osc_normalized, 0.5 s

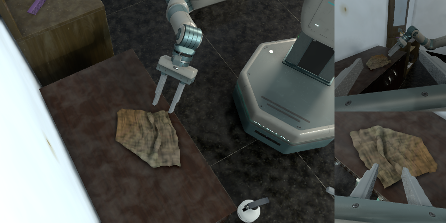R 642 -382 598, 64 5 -76, 7 -100 0, 53. L 630 176 807, 4 -100 -7, -98 -5 21, 128. Camera 1133 -57 1664, -40 -25 -88, -55 83 1

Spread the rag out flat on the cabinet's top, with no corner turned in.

[0.018, 0.005, -0.314, -0.006, -0.079, 0.081, 0.56, 0.000, 0.001, 0.000, 0.000, 0.000, 0.000, -1.00]
